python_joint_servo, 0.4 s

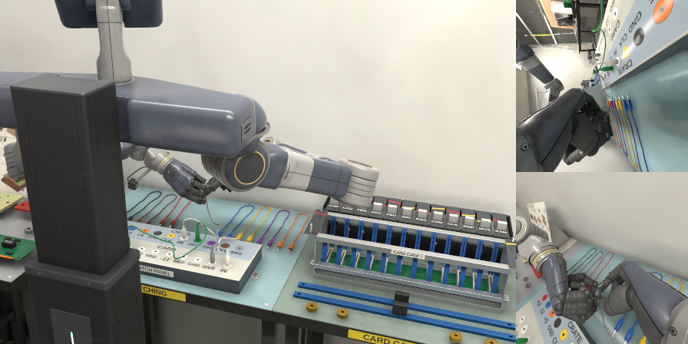R joints 40 69 -95 86 106 -40 24, 481 19 128, -43 64 -63, 89 44 -16, 0, tips 14 36 124, 16 56 125, 6 44 65, -10 41 58, -22 40 53. L joints 48 60 -92 85 118 -59 -141, 471 24 99, 48 -62 -62, 79 62 0, 0, tips 18 -36 106, 19 -53 108, 6 -45 62, -10 -43 56, -22 -42 51. Torso joints 560. Base. Camera -829 -551 787, 88 28 -39, 31 -95 1
right.servo_j([0.701, 1.205, -1.664, 1.496, 1.844, -0.700, 0.419])
right.gripper.move(0.000)
right.move_thumb(0.014, 0.036, 0.124)
right.move_index(0.016, 0.056, 0.125)
right.move_middle(0.006, 0.044, 0.065)
right.move_ring(-0.010, 0.041, 0.058)
right.move_little(-0.022, 0.040, 0.053)
left.servo_j([0.834, 1.048, -1.601, 1.482, 2.062, -1.037, -2.458])
left.gripper.move(0.000)
left.move_thumb(0.018, -0.036, 0.106)
left.move_index(0.019, -0.053, 0.108)
left.move_middle(0.006, -0.045, 0.062)
left.move_ring(-0.010, -0.043, 0.056)
left.move_little(-0.022, -0.042, 0.051)
torso.move(0.560)
base.move(0.000, 0.000, 0.000)

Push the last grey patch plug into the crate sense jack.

right.move_thumb(0.018, 0.065, 0.111)
right.move_index(0.021, 0.028, 0.111)
right.move_middle(0.007, 0.045, 0.063)
right.move_ring(-0.010, 0.042, 0.056)
right.move_little(-0.022, 0.042, 0.051)
left.gripper.move(0.006)
left.move_thumb(0.018, -0.032, 0.106)
left.move_index(0.018, -0.062, 0.108)
left.move_middle(0.006, -0.045, 0.069)
left.move_ring(-0.010, -0.041, 0.062)
left.move_little(-0.021, -0.040, 0.055)
